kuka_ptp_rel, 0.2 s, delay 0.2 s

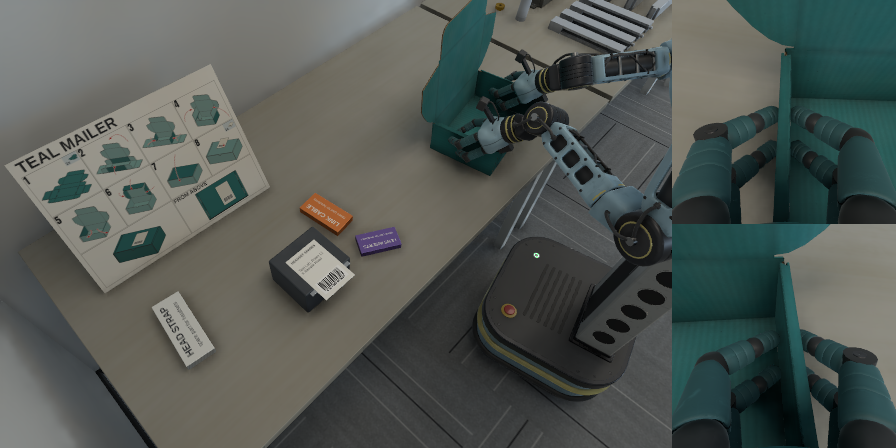R joints -9 19 -41 108 -33 -65 149, 432 -132 786, 71 -15 -69, -13 -99 8, 10, tips 18 -11 128, 19 15 129, -19 15 129, -19 -10 127. L joints -13 15 -35 112 -27 -57 136, 437 108 802, 73 -1 -68, -1 -100 0, 7, tips 19 12 128, 19 -11 128, -19 -11 128, -19 12 128. Torso joints 746. Base. Camera 221 946 1619, 33 -48 -81, -83 -56 -1

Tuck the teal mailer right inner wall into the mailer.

R: GRIP(13.0)
L: PTP_REL {A1 -0.05, A2 0.01, A3 0.01, A4 0.04, A5 -0.03, A6 0.02, A7 0.01}
L: GRIP(11.6)
L: SET_thumb({thumb_x 0.0, thumb_y 1.2, thumb_z 0.5})
L: SET_index({index_x 0.0, index_y -1.4, index_z 0.5})
L: SET_middle({middle_x 0.0, middle_y -1.1, middle_z 0.6})
L: SET_ring({ring_x 0.0, ring_y 1.3, ring_z 0.5})
